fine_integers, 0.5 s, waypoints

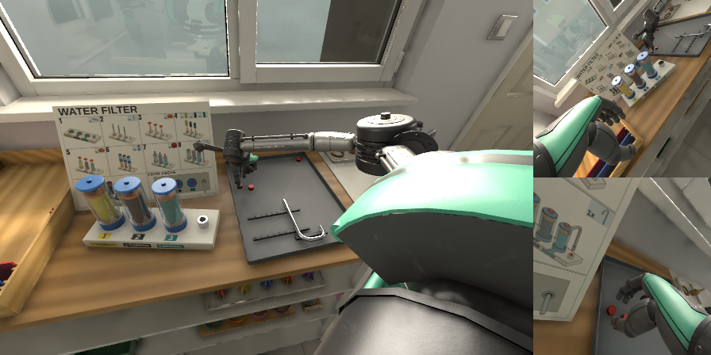R 548 -431 45, 0 0 -100, 59 -81 -1, 30, tips 15 24 125, 24 69 126, 6 70 125, -10 41 66, -22 39 60. L 497 154 261, -1 0 -100, -58 81 0, 50, tips 15 -14 124, 21 -79 125, 4 -79 125, -12 -80 122, -27 -82 109. Base. Head -45 37. Camera 94 -62 540, 52 -57 -64, -71 -70 5
54800,-43101,4505,-29851,-9653,49,2994,1507,2433,12472,2371,6901,12553,622,6954,12489,-977,4051,6643,-2168,3865,5964,49650,15434,26121,9553,-29809,23,4985,1503,-1437,12431,2097,-7917,12522,404,-7926,12543,-1242,-8027,12164,-2723,-8166,10944,0,0,0,-7923,6431

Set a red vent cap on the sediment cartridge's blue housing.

55029,-42873,1939,-29884,-9807,-12,2948,1520,2383,12446,2378,6860,12515,621,6926,12482,-982,4052,6577,-2150,3858,5958,49633,15429,26121,9552,-29810,21,5023,1515,-1413,12431,2096,-7911,12524,407,-7984,12512,-1246,-8032,12161,-2749,-8224,10919,-5,6,4,-7923,6431
